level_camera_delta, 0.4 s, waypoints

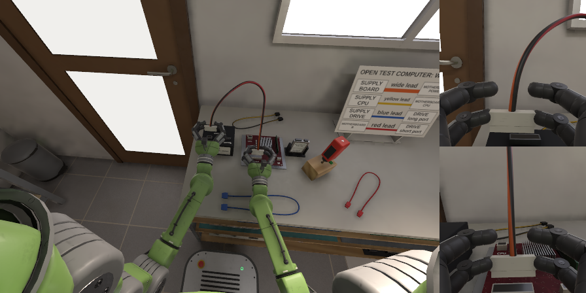R 170 642 450, 10 0 100, 100 0 -10, 31, tips 18 -23 130, 18 23 130, -18 31 132, -18 -31 132. L -38 547 507, 10 -17 98, 100 0 -10, 31, tips 18 23 131, 18 -24 130, -18 -32 132, -18 31 132. Base. Camera 1587, 0 81 58, 100 0 0

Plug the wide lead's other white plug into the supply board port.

R500500500i500500500m500466481r500535480 L500500500500500500501t500500500i500500500m500535481r500465481
